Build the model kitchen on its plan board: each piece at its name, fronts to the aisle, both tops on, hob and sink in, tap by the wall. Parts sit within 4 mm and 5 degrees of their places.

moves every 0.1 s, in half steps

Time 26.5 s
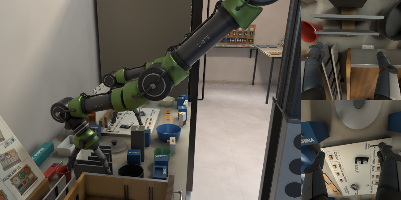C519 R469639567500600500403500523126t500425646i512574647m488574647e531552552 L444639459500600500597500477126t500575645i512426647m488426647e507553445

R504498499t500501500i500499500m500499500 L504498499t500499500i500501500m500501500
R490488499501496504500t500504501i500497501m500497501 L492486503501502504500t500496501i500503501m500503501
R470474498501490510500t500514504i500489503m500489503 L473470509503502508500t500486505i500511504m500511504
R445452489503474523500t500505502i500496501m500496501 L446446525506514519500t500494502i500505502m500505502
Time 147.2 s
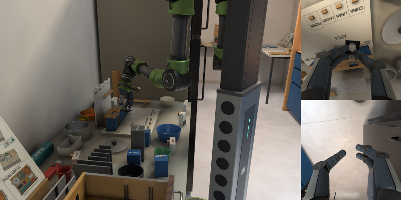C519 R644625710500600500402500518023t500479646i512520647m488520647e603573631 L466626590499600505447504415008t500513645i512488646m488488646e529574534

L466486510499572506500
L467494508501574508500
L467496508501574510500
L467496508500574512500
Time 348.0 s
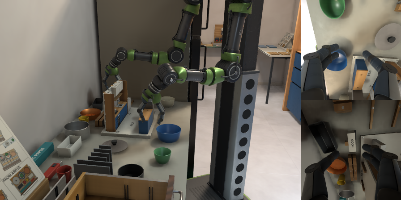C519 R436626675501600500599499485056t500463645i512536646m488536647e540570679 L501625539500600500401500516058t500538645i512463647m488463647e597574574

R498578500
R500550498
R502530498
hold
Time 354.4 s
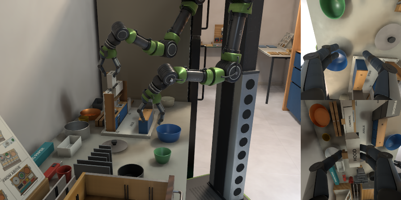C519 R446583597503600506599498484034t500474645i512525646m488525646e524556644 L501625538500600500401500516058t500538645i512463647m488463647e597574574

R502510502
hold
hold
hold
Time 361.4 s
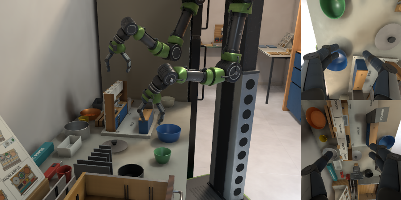C519 R456577602502600500599498484090t500446645i512552647m488552647e531561650 L501625538500600500401500516058t500538645i512463647m488463647e597574574

hold
hold
hold
hold
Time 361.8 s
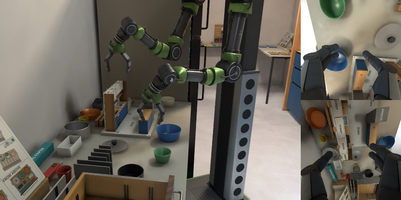C519 R456577602501600500599498484090t500446645i512552647m488552647e531561650 L501625538500600500401500516058t500538645i512463647m488463647e597574574

done
